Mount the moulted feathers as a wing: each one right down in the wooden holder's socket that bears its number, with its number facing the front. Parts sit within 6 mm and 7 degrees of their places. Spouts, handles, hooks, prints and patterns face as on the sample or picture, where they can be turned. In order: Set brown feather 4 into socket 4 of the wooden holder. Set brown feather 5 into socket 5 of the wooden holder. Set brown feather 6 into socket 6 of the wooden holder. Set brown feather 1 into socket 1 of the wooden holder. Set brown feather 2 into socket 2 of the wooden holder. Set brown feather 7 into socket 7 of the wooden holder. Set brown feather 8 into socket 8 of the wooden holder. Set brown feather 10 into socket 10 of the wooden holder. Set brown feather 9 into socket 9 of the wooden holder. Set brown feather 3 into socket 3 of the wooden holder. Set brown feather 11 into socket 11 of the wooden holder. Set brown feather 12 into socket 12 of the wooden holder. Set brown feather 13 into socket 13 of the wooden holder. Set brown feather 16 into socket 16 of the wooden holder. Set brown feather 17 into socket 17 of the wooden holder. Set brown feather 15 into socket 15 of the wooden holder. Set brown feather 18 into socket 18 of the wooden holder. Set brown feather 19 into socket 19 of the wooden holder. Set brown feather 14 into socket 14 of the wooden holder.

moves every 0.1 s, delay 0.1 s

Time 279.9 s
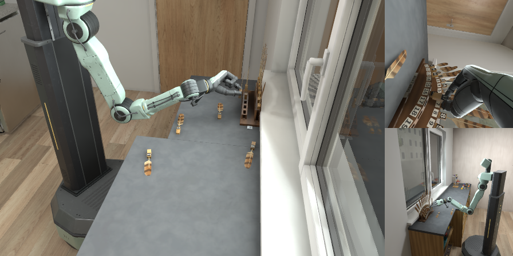C535 R559692593592538496518466592002t520541648i522570650m509554576r487552567e425709578

R511508496
R505504500500500501500
hold
hold
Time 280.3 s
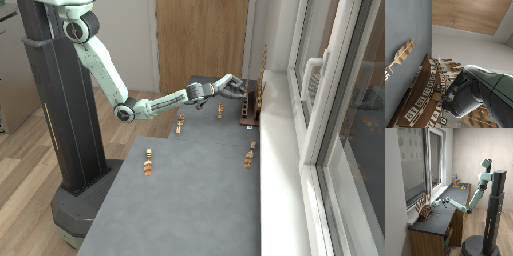C535 R562694592592539496518467593002t520541648i522570650m509554576r487552567e427708578

R500504500501499498500
R500507500502498496500
R500509500
R500508501
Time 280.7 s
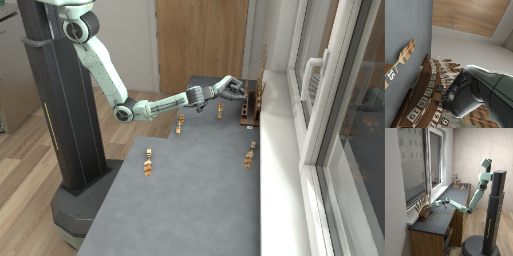C535 R563696592593536498516465592002t519541648i522571650m509554576r487552567e426709578

R500506501500500500500
R500505501500500500500t505511497i502489497
hold
hold
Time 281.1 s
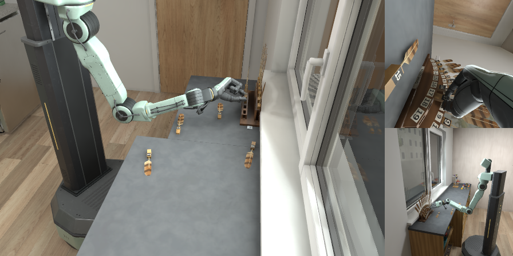C535 R563698593594535498515464592002t519541648i522571650m509554576r487552567e425709578

R500502501
R500504501t503512496i501487495
R500507501
R501508502
